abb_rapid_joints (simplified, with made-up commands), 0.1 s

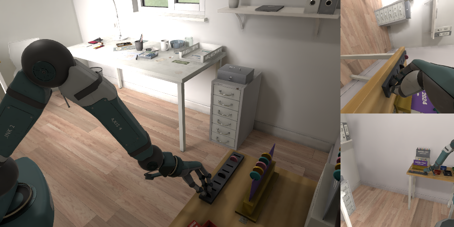R joints 23 33 122 -27 -53, 570 -240 31, 18 -60 -78, 96 28 0, 3, tips 15 37 125, 21 56 125, 4 55 126. Torso joints 522. Base. Camera 193 -616 659, 48 70 -52, 80 -59 -5
MoveAbsJ [23.4,33.3,121.8,-27.0,-53.3], v10, fine, tool0;
g_MoveTo 3.1;
Set_thumb [15.0,37.2,125.1];
Set_index [20.7,55.9,125.3];
Set_middle [3.9,54.8,125.9];
Set_torso [521.7];
Set_base [0.0,0.0,0.0];

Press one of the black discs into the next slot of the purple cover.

MoveAbsJ [23.3,32.9,121.9,-26.6,-53.2], v20, fine, tool0;
g_MoveTo 0.0;
Set_thumb [16.0,46.2,122.0];
Set_index [20.6,53.2,124.1];
Set_middle [3.9,52.4,124.3];
Set_base [0.1,0.0,0.0];
